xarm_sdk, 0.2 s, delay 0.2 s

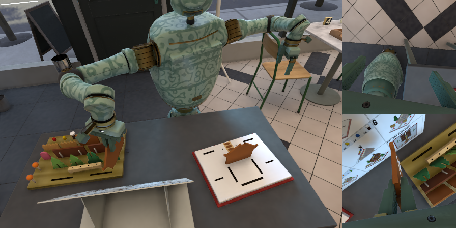R 392 -505 232, -4 -14 -99, -66 -74 13, 7. L 298 433 200, 0 0 -100, 88 -48 0, 110. Base. Camera 869 -467 763, -67 28 -69, 45 89 -7
right.set_servo_cartesian([391.8, -504.7, 231.5, 172.7, -3.5, -41.5])
right.set_gripper_position(57)
left.set_servo_cartesian([297.8, 432.9, 200.0, -179.8, 0.1, 61.3])
left.set_gripper_position(850)
base.move(0.0, 0.0, 0.0)

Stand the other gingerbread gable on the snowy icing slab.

right.set_servo_cartesian([428.8, -439.0, 235.7, 177.2, -0.9, -24.9])
right.set_gripper_position(56)
left.set_servo_cartesian([297.9, 433.1, 199.8, -179.8, 0.2, 61.3])
base.move(-0.1, 0.0, 0.0)
